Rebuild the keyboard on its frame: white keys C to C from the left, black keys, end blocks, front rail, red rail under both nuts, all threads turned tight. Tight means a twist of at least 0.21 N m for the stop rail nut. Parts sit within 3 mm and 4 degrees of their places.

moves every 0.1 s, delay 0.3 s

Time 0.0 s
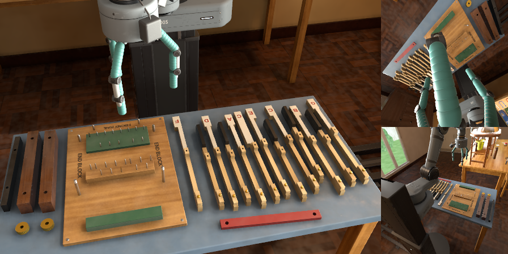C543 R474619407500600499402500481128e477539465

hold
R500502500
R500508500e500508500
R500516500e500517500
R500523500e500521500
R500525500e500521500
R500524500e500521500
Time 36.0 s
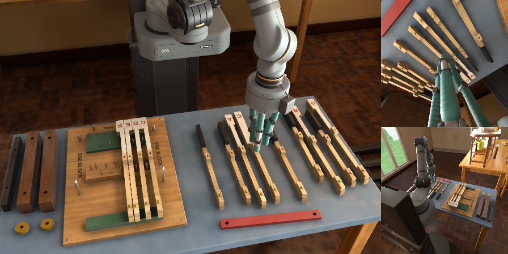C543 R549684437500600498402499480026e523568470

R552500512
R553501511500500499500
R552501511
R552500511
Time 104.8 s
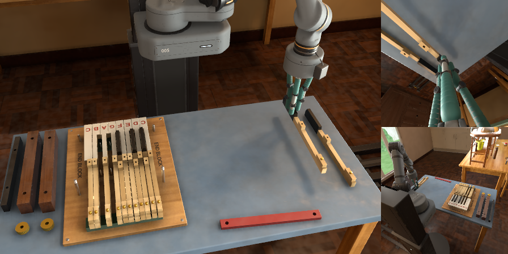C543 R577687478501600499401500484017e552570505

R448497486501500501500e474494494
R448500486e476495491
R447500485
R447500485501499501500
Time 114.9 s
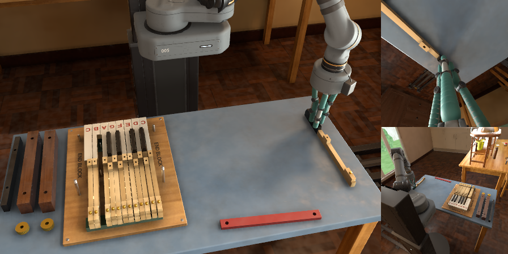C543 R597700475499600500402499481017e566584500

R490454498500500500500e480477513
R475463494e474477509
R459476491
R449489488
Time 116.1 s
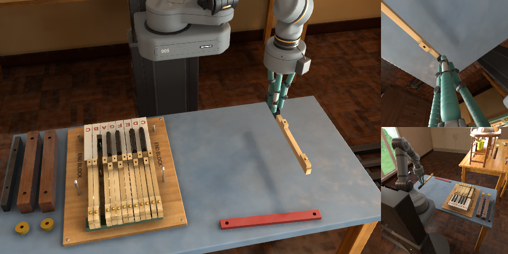C543 R558678466500600499402500481017e537563502

R446499489
R447499489
R447500488
R447500488e476502487
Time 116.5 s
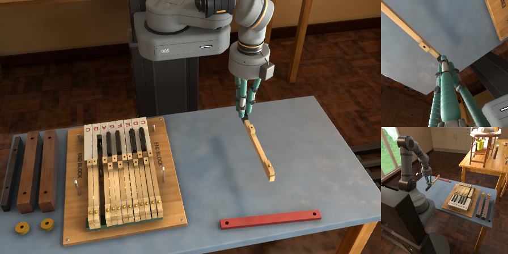C543 R534678461500600500402500480017e525560498

R447500488e476502488
R447500489e474502486
R446500488e473502486
R446500488
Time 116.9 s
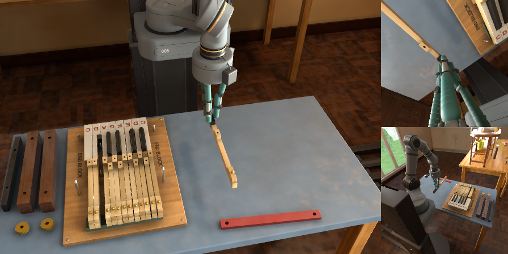C543 R511677456500600500402500480017e513559493

R447500488
R447500489
R448500488
R447500488
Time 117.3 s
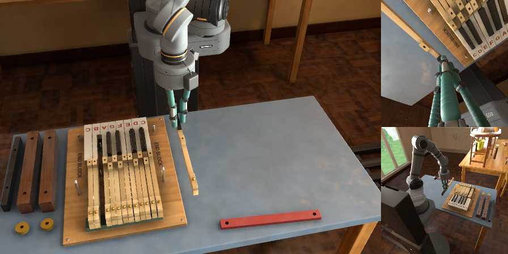C543 R487677450499600500402499480017e501560487

R447500488
R448500489
R448501489
R454504490
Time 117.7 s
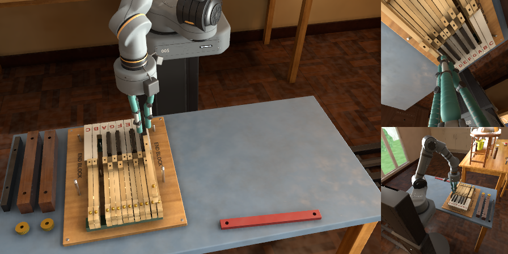C543 R464677445499600501402499480017e486562480

R463508491
R477512494500500501500
R490515498
R498510500
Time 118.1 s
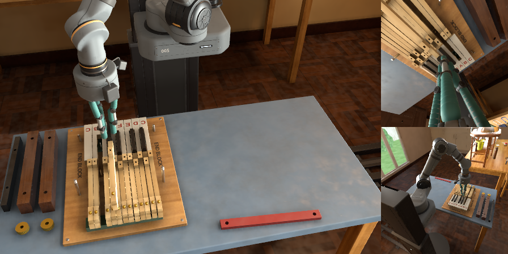C543 R442678441499600501402499481017e471567473

hold
hold
hold
R500500499
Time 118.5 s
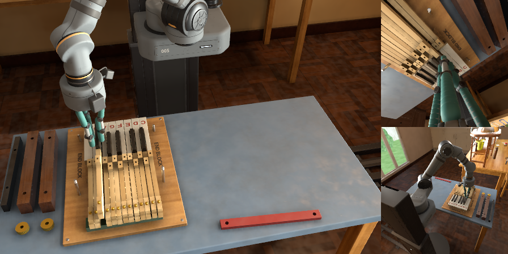C543 R435684439499600501402499481017e465570470

R499502499500500501500
R499503499500500502500
R500504500
R501505500
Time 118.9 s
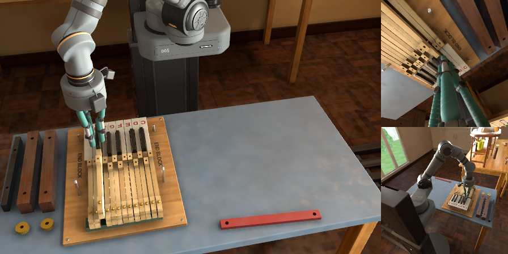C543 R435684439498600501402498481017e465570470

R500506500
R500506500
R500506500
R500505500
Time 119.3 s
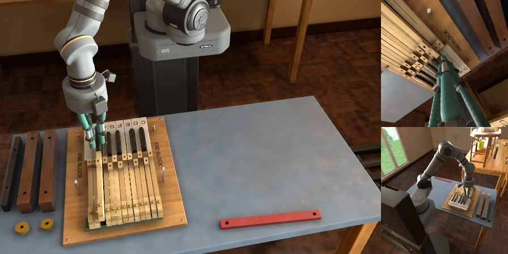C543 R435686439496600501402497480017e465571469

R500505500
R500506500
R500506500
R500505500500500501510
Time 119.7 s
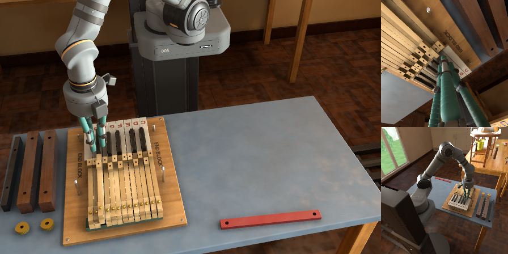C543 R435688439497600501402497480017e464572468

R500503500500500501506
hold
hold
hold
